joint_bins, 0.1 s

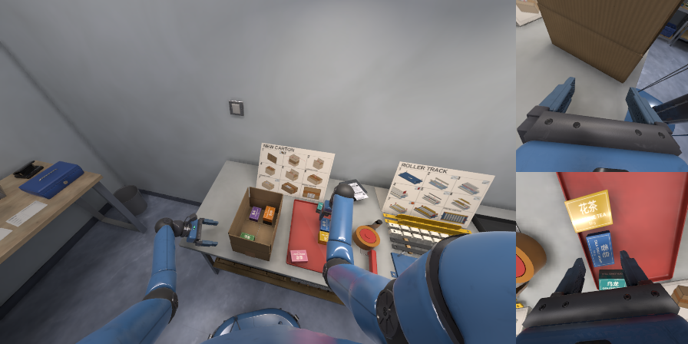R joints 29 17 84 0 -101 -4, 482 -441 84, 0 0 -100, 43 90 0, 64. L joints 14 16 65 56 -98 74, 507 131 75, -3 -85 -53, -100 3 0, 94. Torso joints 774. Base. Camera 110 -14 881, 69 -12 -72, -17 -99 0

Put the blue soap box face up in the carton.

128 128 119 128 138 128 174 128 128 128 128 128 128 254 128 128 128 128
